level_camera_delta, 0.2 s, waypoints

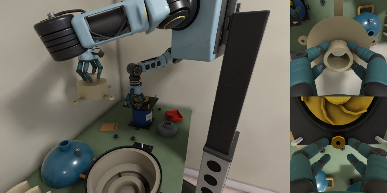R -61 412 800, 0 100 0, 94 0 -34, 35, tips 19 -26 131, 19 25 131, -19 26 131, -19 -25 131. L -258 198 681, 0 100 0, -46 0 -89, 30, tips 18 23 130, 19 -23 130, -19 -24 130, -19 24 130. Base. Camera 594, 0 40 91, 100 1 0

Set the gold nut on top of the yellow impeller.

R501500500500500500486t500506500i500491500m500495500r500505500 L500499500500500500485t499475489i506538479m505540478r505460477 B500500500
